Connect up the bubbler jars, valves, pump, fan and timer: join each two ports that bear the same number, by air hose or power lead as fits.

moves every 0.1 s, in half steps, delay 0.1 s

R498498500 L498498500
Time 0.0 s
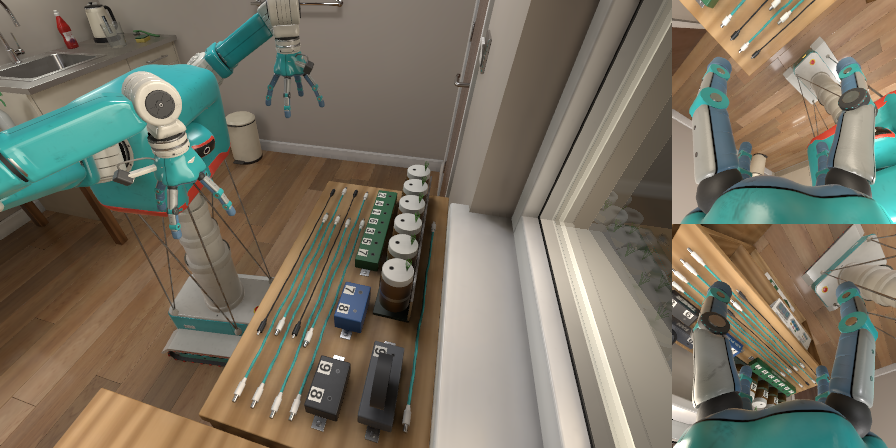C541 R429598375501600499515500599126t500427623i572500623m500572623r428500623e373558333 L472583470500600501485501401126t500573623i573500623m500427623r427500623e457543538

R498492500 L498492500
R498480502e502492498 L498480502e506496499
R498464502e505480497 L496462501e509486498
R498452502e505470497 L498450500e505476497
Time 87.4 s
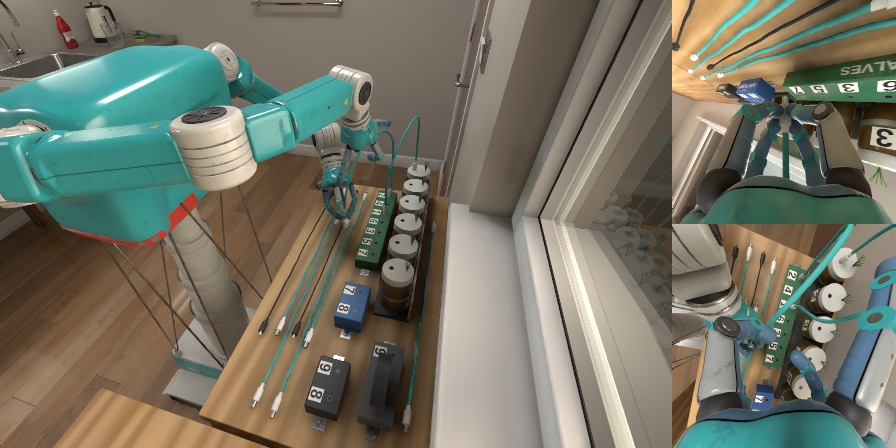C541 R514599424518589541575514435026t500480611i596500608m500519611r409500613e459552345 L504639419520573435510565576007t500512622i510500622m500491622r489500622e469613521

R459500429487490503500e488482434 L536460568518480502500i473501480r527501481e513466525
R450510421485486503500e485486429 L540456577522476503500i473502480r527502481
R444520420483484504500r496500497e482490432 L543456581524476503500i473502480r527502481
R442528419480482506500 L545456582524476503500i473502480r527502481
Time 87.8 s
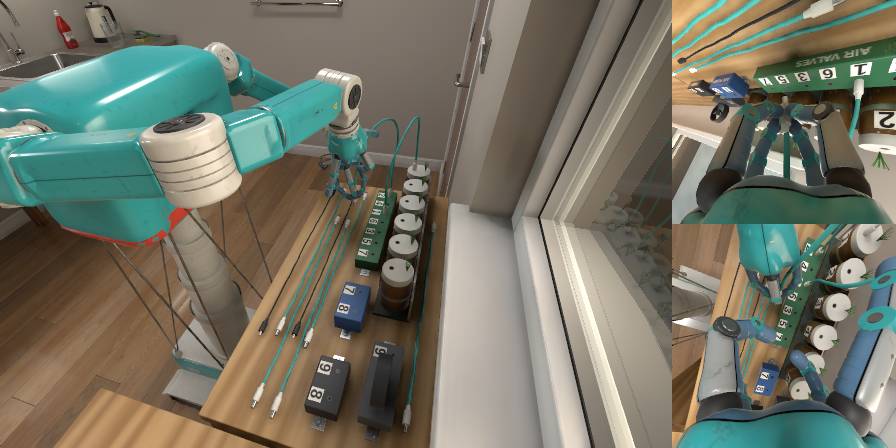C541 R505600408514593533580510441026t500480611i596500608m500519611r410500614e455549330 L513631435528582450496553585007t500512622i510500622m500491622r489500622e472604527

R440530419480482506500 L546458576524476503500i473502480r527502481
R441530417481482504500r497500497 L549460566522476503500i473502480r527502481
R441530417481482504500r497500497 L557468546520478502500i473502480m499526481r527502481
R440530419478482505500r497500497e473492449 L566476527518482502500i473502480r527502481
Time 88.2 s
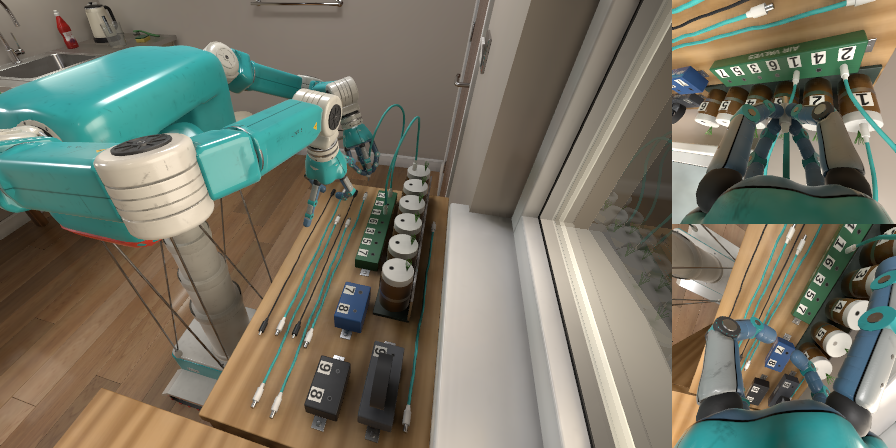C541 R492607390507598521587504450026t500480611i596500608m500519611r407500611e450548317 L524623451533589469480538590007t500512622i510500622m500491622r489500622e477595529

R442530419478482505500e472490453 L573488504514486503500i473502480r527502481
R446528422481484504500e470494452 L577496487510488502500i473502480r527502481
R450526431485486505500e472498459 L575504476508492500500i473502480r527502481
R459520444487488503500 L568510472508494500500i473502480r527502481
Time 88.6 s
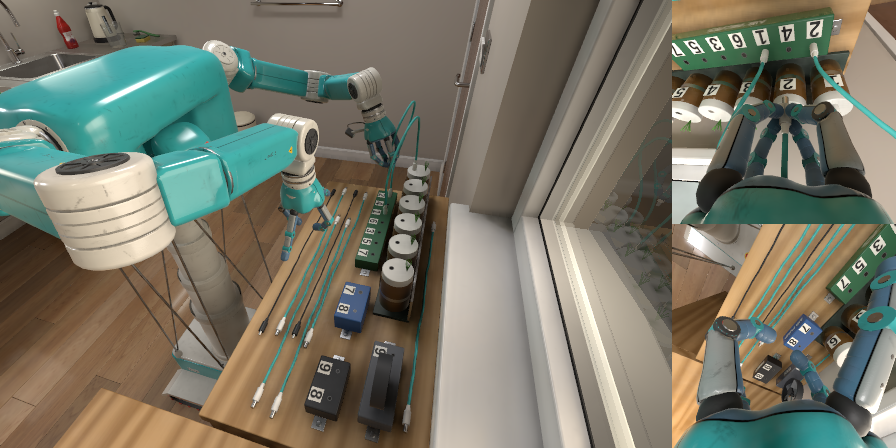C541 R480615373502600507592501461026t500480611i596500608m500519611r407500611e444547307 L540621451534592481470530591007t500511622i510500622m500491622r489500622e486591518

R470512460489490502500 L552512477i473502480r527502481
R479508475491494502500 L536510484502496498500i473502480r527502481
R489502487 L521508490i473502480m499525482r527502481
L509506496i473502480m499525482r527502481
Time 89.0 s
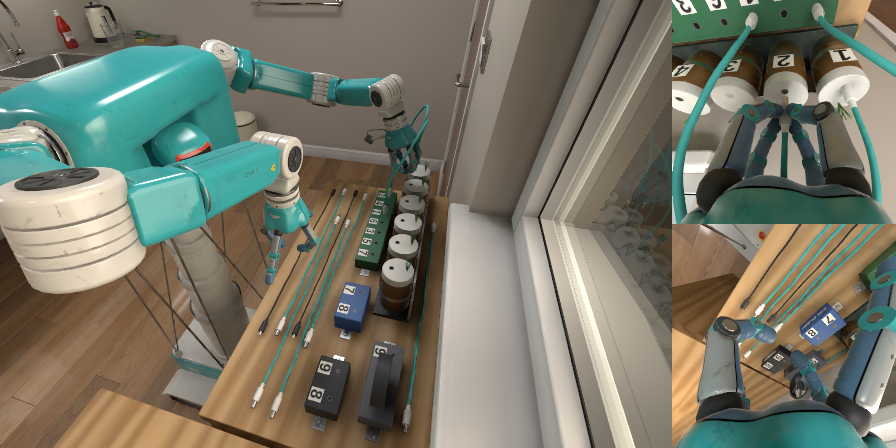C541 R474618365500600500594500467026t500480611i596500608m500519611r407500611e441547304 L550624446534593485467526591007t500511622i510500622m500491622r489500622e489590509

L502504498i473502480m499525482r527502481
R498498502 Lt500481487i473502480m499525482r527502481
Li473502480m499525482r527502481
L498496502i473502480m499525482r527502481
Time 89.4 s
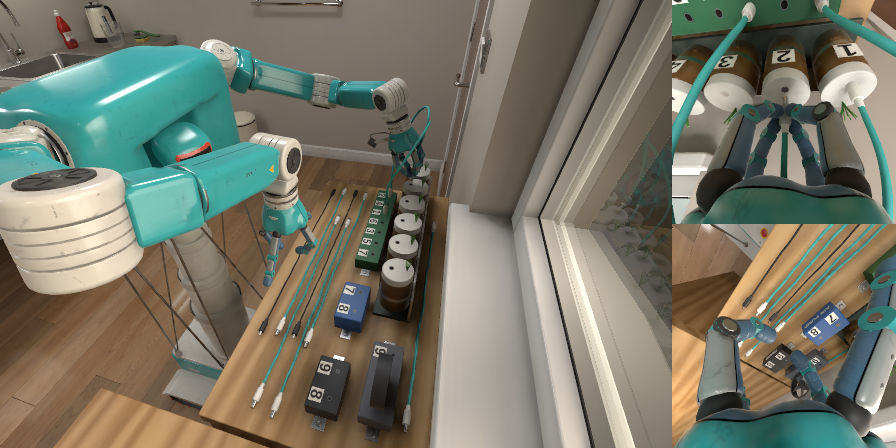C541 R474618364500600500594500467026t500480611i596500608m500519611r407500611e441547303 L551625446534593485467527590007t500511622i510500622m500491622r489500622e489591509

Li473502480m499525482r527502481
Li473502480m499525482r527502481
L498498500i473502480m499525482r527502481
L498504500i473502480m499525482r527502481
L498508500i473502480m499525482r527502481
L498512502i473503480m499525482r527503481
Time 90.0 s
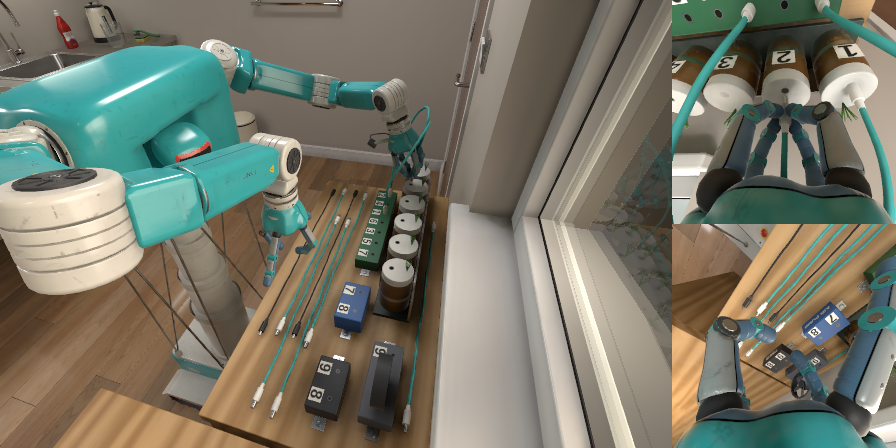C541 R474618364500600500594500467026t500480611i596500608m500519611r407500611e441547303 L551627446534593485467527590007t500511622i510500622m500491622r489500622e489591509

L498512502i473503480m499525482r527503481
L498512502i473503480m499525482r527503481
L500508500i473503480m499525482r527503481
L500506500i473503480m499525482r527503481
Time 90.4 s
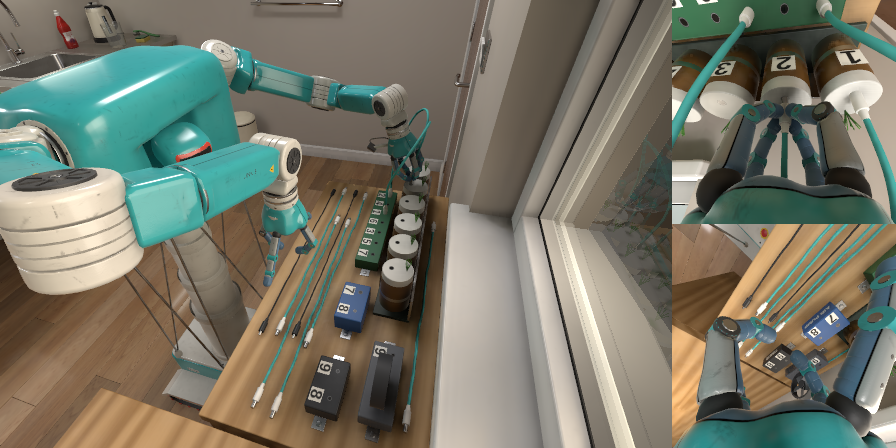C541 R474618364500600500594500467026t500480611i596500608m500519611r407500611e441547304 L551629446534593485467527590007t500511621i510500622m500491622r489500622e489593509

L498504502i473503480m499525482r527503481
L498504502i473503480m499525482r527503481
Li473503480m499525482r527503481
Li473503480m499525482r527503481
